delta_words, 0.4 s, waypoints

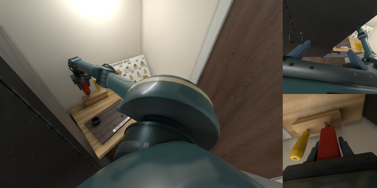R -432 411 597, -20 96 20, -70 0 -71, 51. L -308 -10 -180, -34 60 72, 81 -21 55, 110. Base. Head -73 39. Camera 577, 0 63 78, 100 0 0

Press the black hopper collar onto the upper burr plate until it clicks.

R up 11 tipaway 0 open 6 L right 0 B500500500
